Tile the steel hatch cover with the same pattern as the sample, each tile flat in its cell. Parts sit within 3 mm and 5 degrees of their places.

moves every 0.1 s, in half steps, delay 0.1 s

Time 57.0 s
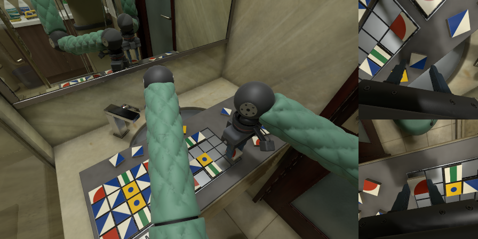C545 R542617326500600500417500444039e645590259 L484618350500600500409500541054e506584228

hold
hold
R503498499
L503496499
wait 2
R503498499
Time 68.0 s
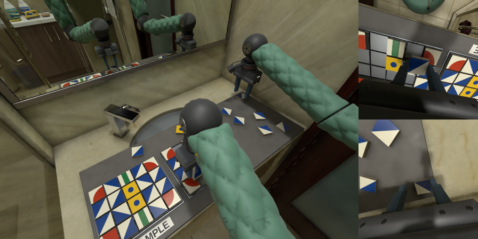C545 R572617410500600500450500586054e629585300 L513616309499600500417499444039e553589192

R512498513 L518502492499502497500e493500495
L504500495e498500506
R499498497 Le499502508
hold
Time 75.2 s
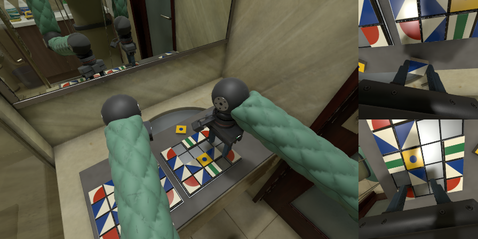C545 R533616332501600500444500583054e627590252 L465617333494597523403500474039e514589205

R603494539500502500500e560502512 L599490516500488500500
R606496541e564502512 L603492516500486500500
R603498539e561500513 L602496513500484500500
R602500541500502500500e561498513 L601496515500486500500
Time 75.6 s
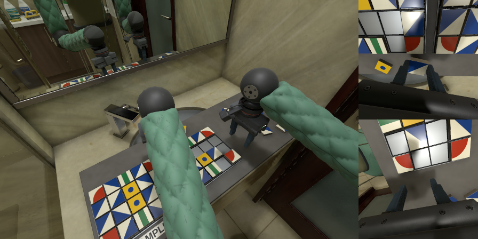C545 R552615340500600500445500584054e638590253 L484615336492597523406500466039e526590207

R602500541e561494513 L599498515500486500500
R603500539e561494513 L599498515500486500500
R603500539e560492512 L601500515500486500500
R601502539501502498500e558492511 L598502512500486500500e529498507
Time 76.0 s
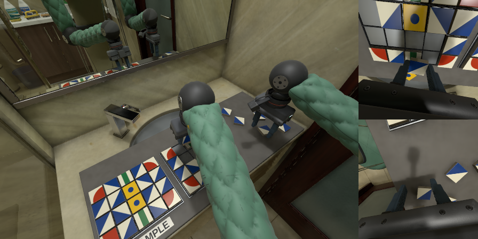C545 R577616350500600500446500584054e656589255 L508615340489597521411500454039e546589209

R597504537e555490513 L594502512502486501500e501500503
R583506530500502500500e548492510 L577504510500488500500e485502505
R558504522 L555502506501492498500e493500508
R535502514 L533502502501496498500
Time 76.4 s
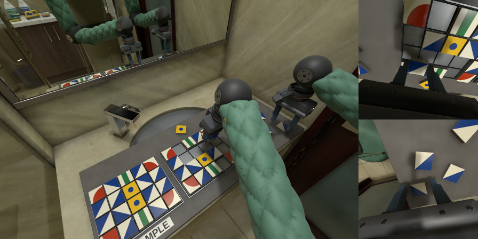C545 R597617359500600500447500585054e667587256 L528616344486597520416499446039e546589210

R518500505 L515500499
L503498497500498500500
hold
hold
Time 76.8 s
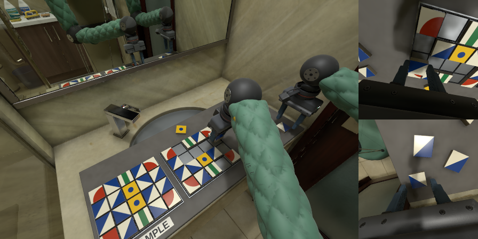C545 R601618360500600500447500585054e668586256 L531617344487597520417500444039e547589210

R499496497
hold
R497496497
R495496496 L496498499
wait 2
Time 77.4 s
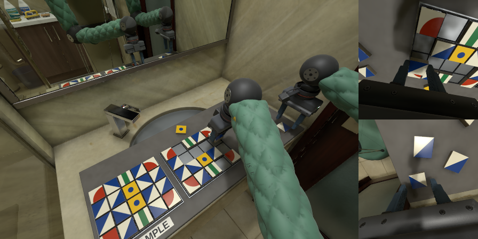C545 R600617360500600500447500585054e668586256 L531617344487597520417500444039e547589210

hold
R501516498 L500514496
R501532498 L502528494
R501528498 L501526496
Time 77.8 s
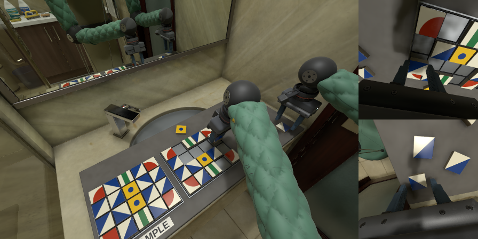C545 R600620360500600500447500585054e668586256 L531620344487597520417500444039e547589209

R501516498 L499514497
L499504497
R499498497500502500481 L499500497500500500515
hold
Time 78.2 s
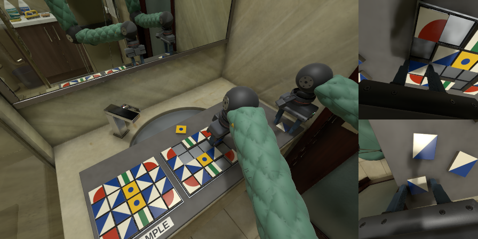C545 R600624360500600500447500585054e668586255 L531623344487597520417500444039e547589208

hold
hold
R499494497 L499494497
R499478497 L501478498
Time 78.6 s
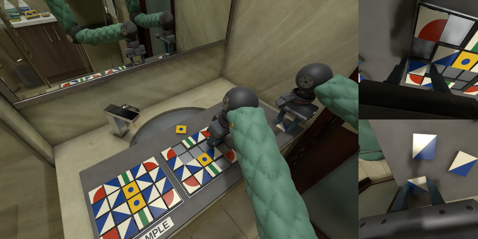C545 R600624360500600499448501585039e667586255 L531623344486597520417500444054e547589209

R497464497 L497462497
R480464490 L483462494498500499500
R460472482500498500500 L463472490497500497500
R432478472e465508508 L437480486493500495500
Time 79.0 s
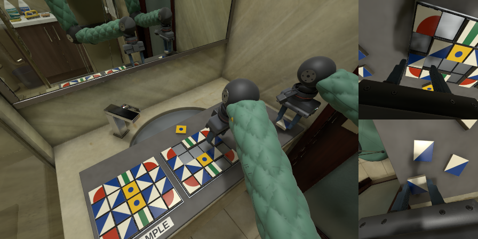C545 R597618359500600500447500585039e666587255 L528616343487597519417500444054e547589210

R410486466e453510506 L419490482490500494500
R399492461500498500500 L409494480488500491500
R394494457500498500500 L403496478488500491500
R392496457 L402498477488500493500
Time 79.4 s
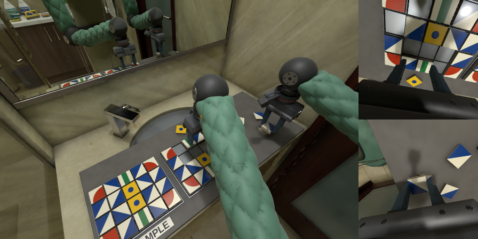C545 R578616351500600499446501584039e656589256 L510615340492599512417500444054e539590212

R392496459502498501500e431508501 L403498478488500493500
R394498459e434506505 L414500480490500494500
R395500460499498502500e430504503 L424504481491500495500
R402502460e432500500 L444506485493500495500
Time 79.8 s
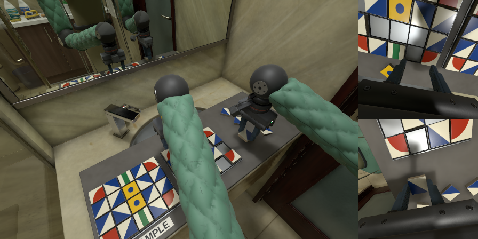C545 R551616341500600500445500584039e637590254 L488616335498600502417500444054e525589216

R417504466500498500500 L465502491495500496500
R439502475 L484498496
R461502483
R486500492
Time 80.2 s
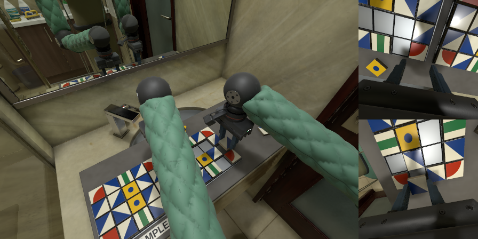C545 R537617336501600500444500583039e628590253 L483616333501600500417501444054e522589217

R497498497 L504498500
hold
hold
hold
hold
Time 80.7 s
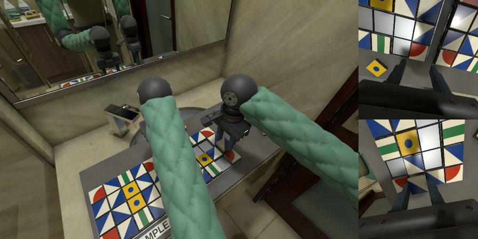C545 R536617335500600500444500583039e627590253 L483617334500600500417500444054e522589217

R504498500
L504496500
hold
L503498499
hold
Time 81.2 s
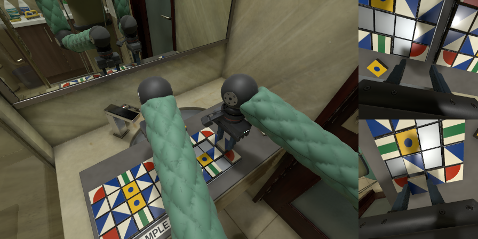C545 R536617335500600500444500583039e628590253 L484616334500600500417500444054e522589217

hold
R500512500
R500524500
R501520498
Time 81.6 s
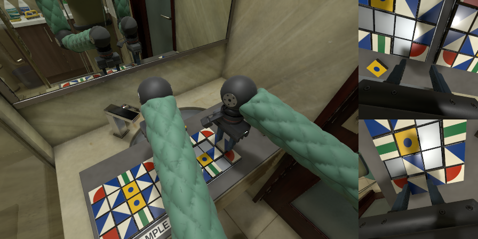C545 R536619336501600500444501583039e628590253 L484617334500600500417500444054e522589217

R503510499
hold
R501498498500500500515
hold
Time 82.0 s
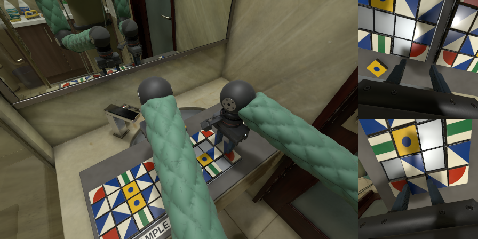C545 R536622336500600500444500583039e628590252 L484617334500600500417500444054e522589217

hold
hold
R503494499 L502496501
R503480499 L506494507500506500500
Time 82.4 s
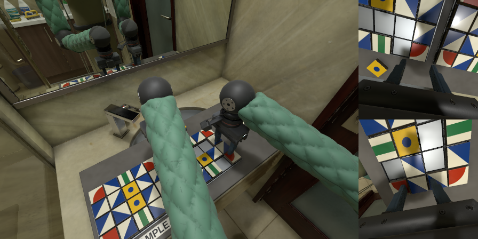C545 R536622335500600500444500583054e628590252 L484617334500600500417500444054e522589217

R504466501e494502515 L512492513500512500500
R518464513500506500500e498502516 L517492524500520500500
R537472531500514500500e501500513 L521492534500526500500
R560484551500522500500e504500512 L524494539500530500500
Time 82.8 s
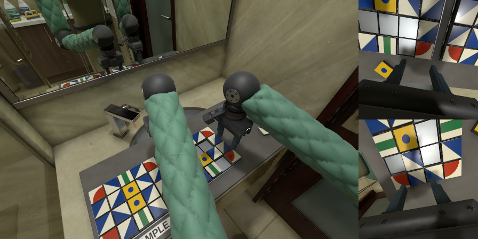C545 R539616338500600500447500585054e628590254 L486616338500600500411500454054e520588219

R581492568500530500500e508502514 L526496538500532500500
R593498576500534500500e510502519 L528496539502532501500
R596500580500536500500e509502523 L528498539502532501500
R597502582502536501500e504502527 L525500540500532500500
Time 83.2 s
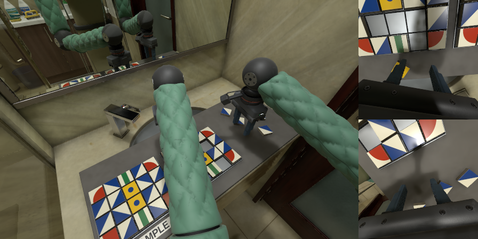C545 R556615353500600499468501595054e630590256 L492615347500600500403500477054e515587225

R597504582503536499500e503502531 L525502540500532500500
R588508572501534498500e500500532 L522504536500530500500
R574508563501530498500e500500532 L520506531500526500500
R557506547501522498500 L515504523501520498500
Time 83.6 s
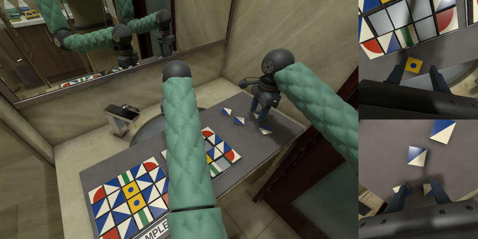C545 R576616371500600499494501600054e632591260 L497617356500600499400500500054e510584231

R534504528500512500500 L509502510501512498500
R517500511 L503498503
R504498500503502499500
L501496498502500501500
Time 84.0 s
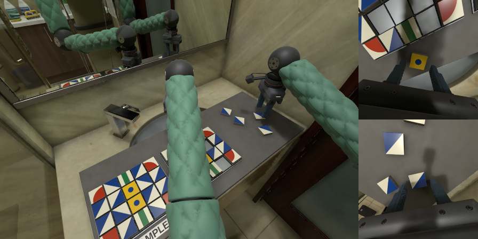C545 R583618377500600499502501600054e632591264 L499618359500600499400500508054e509583234

hold
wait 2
L499498497
R497496497 L497498497
R497496497
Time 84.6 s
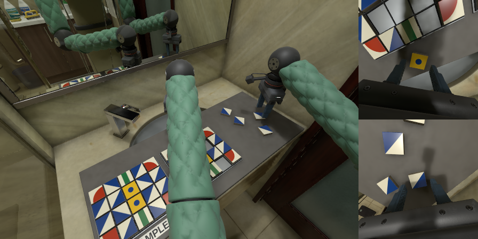C545 R583618377500600500503500600054e632591263 L499618359500600500400500508054e509583234

hold
hold
L501516498
L501534498
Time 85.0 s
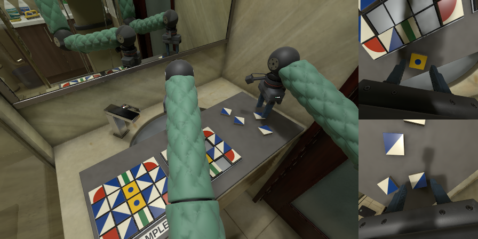C545 R582618376500600500503500600054e632591263 L499618359500600500400500508054e509583234

L501530496
L499516497
hold
L499500497500500500481
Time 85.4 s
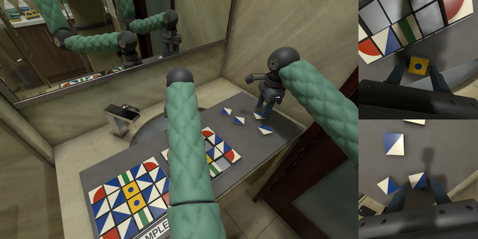C545 R582618376500600500503500600054e632591263 L499624358500600500400500508054e509584233

hold
L501496498
hold
L501494498
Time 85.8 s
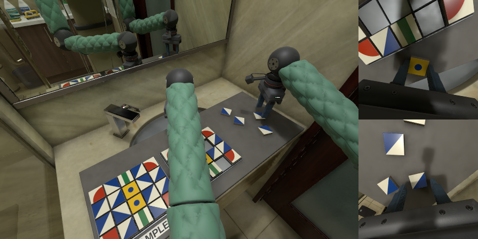C545 R582618376500600500503500600054e632591263 L499624358500600500400500508039e509584233

L499478497
L500462496500498500500
L506462485500490500500
L513470471500482500500
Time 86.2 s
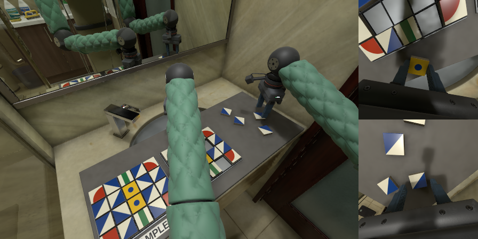C545 R582618376500600500503500600054e632591263 L499619358500600500400500506039e509583234

L522478453500470500500
L527486440500458500500
L532492433500452500500
L533496431500450500500
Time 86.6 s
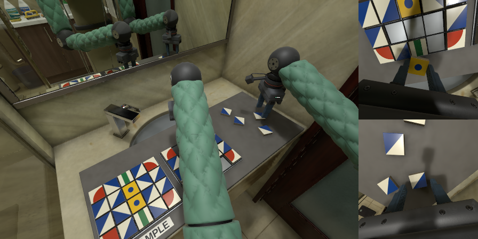C545 R582618376500600500503500600054e632591263 L504615348500600500402500481039e517587227

L532502433500452500500
L527506440498458499500
L520506458498470499500
L510506474500482500500
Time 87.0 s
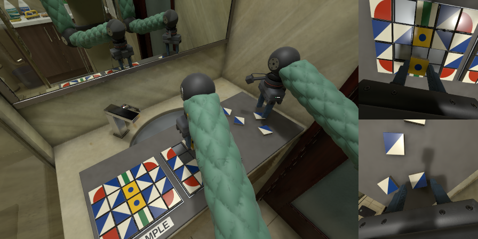C545 R583618376500600500503500600054e632591264 L511616334500600500415500447039e536590214

L505502487500492500500
hold
hold
R499516497 L501516496
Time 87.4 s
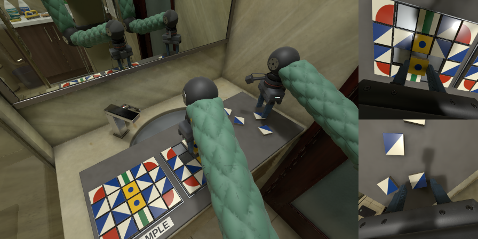C545 R582618377500600500503500600054e632591264 L512617332500600500417500444039e538590212

R499532497500498500500 L501532496
R499528497 L501530496
R499514497 L501516498
hold
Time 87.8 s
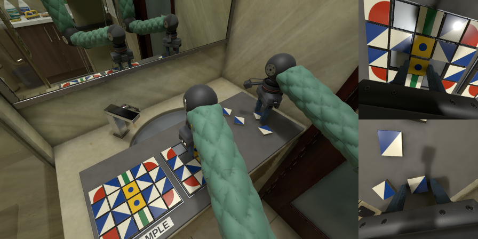C545 R582624376500600500502500600054e632591263 L512623332500600500417500444039e538590211

R501498498500500500481 L499498497502500501515
hold
hold
R499496497
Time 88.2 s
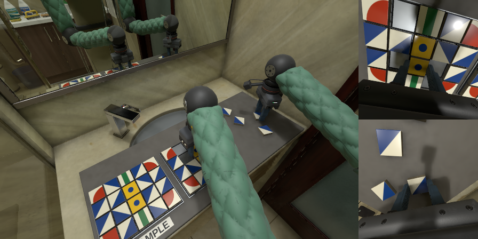C545 R582624377500600500502500600039e632591263 L512623332500600500417500444039e538590210

hold
hold
hold
hold
R499494497 L501494498
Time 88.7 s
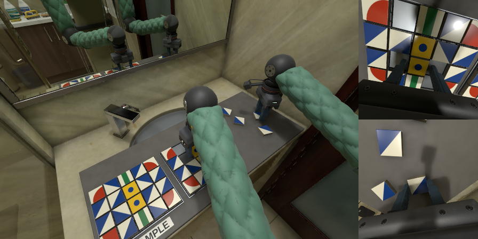C545 R582624376500600500502500600039e632591263 L512623332500600500417500444054e538590210

R499478497 L501480498
R497464497e499500513 L498464495
R482464487500496500500 L489458483500496500500
R462472475500490500500 L481460467500490500500
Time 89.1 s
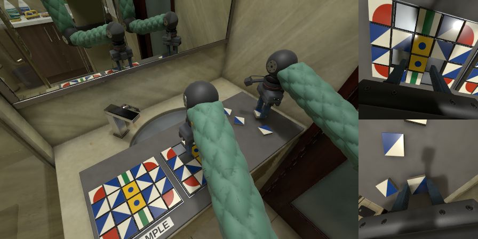C545 R581618376500600500501500600039e632591263 L511617331500600500417500444054e538590211

R435478458500482500500 L469468447500484500500
R414486444500476500500e481500493 L457478432500480500500
R402490437500472500500e481500495 L452486419498476499500
R400494438500470500500e476498495 L449488416498476499500
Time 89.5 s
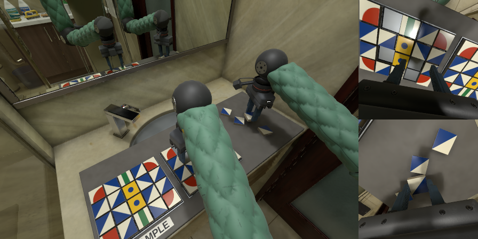C545 R566616366501600500486500599039e629591261 L504612320500600500425500434054e539590204

R398496437499470502500e471498497 L447492415500474500500
R396498437499470502500e468498499 L447494415499474502500
R398500437500470500500e466498500 L450498417499476502500
R398500437500470500500e463496503 L450500417500476500500
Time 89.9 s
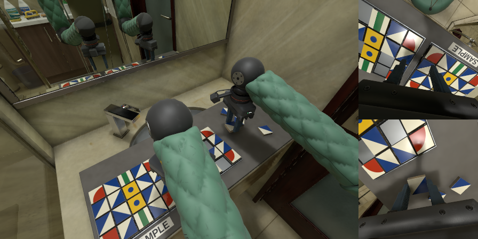C545 R541616351501600500461500592039e622590259 L491611299500600500441500419054e543590189

R408502443499474502500e466496504 L455502423500476500500
R421504450499478502500e468496505 L459504433499480502500
R443504463499484502500 L471504453499486502500
R464502476500488500500 L482504468498490499500
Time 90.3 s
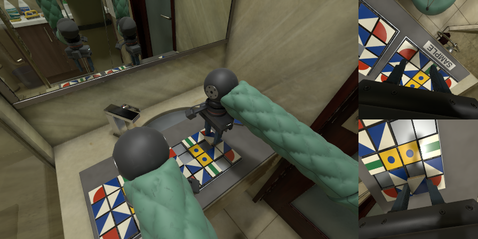C545 R523617340501600500446500584039e616589259 L483612284500600500454500411054e546589180

R485500490 L493500485
R497498497
R503498499499500502500 L502498501499500502500
hold
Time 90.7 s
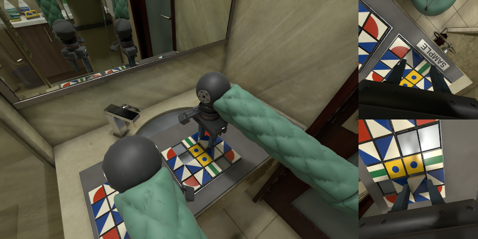C545 R521617338501600500444500583039e615589259 L481613282501600500456500410054e546589179

R503498499 L503496499
R504510500
R506522502
R504520501
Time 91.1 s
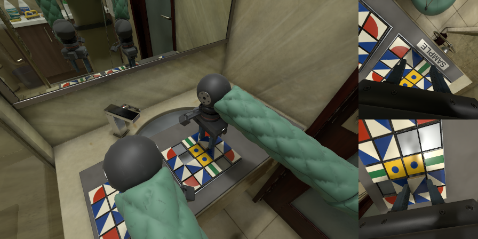C545 R521619338500600500444500583039e615589259 L481613282500600500456500410054e546589179

R503510499
R503504499
R503500499500500500515 L503498499
hold
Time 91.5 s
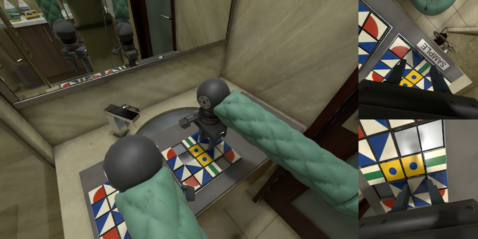C545 R521622338500600500444500583039e616589258 L481613282500600500456500410054e546589179

hold
hold
R502494501
R502478501
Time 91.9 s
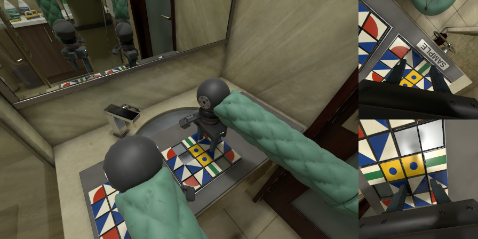C545 R521622338500600500444500583054e616589259 L481613282500600500456500410054e546589179

R506464502
R517464511500510500500e497500507
R532474523500520500500
R551484539500532500500
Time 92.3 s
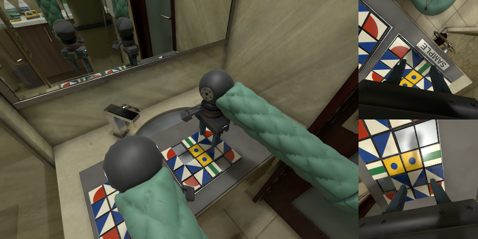C545 R523616340500600500448500586054e615589259 L481613282500600500456500410054e546589179

R568492552500544500500e501500498
R577498557500550500500e512502509
R580500560500552500500e506502507
R583502564500552500500e508502512
